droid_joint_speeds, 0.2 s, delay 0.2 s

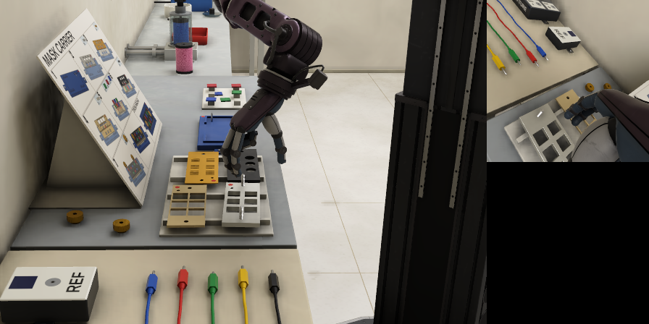R joints 57 28 -89 99 27 -81 105, 492 -49 98, -6 15 -99, 90 -41 -11, 67, tips 13 0 105, 20 79 105, 5 79 105, -8 34 56, -18 33 50. Torso joints 833. Base. Camera 1250 627 522, -67 -63 -38, -69 73 1

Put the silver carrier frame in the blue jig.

[0.45, -0.41, -0.79, -0.43, 0.54, 0.04, 0.75, 0.17, 0.000, 0.000, 0.000, 0.000, 0.000, 0.000, 0.000, 0.000, 0.000, 0.000, 0.000, 0.000, 0.000, 0.000, 0.000, -0.002, 0.000, 0.000, 0.00]
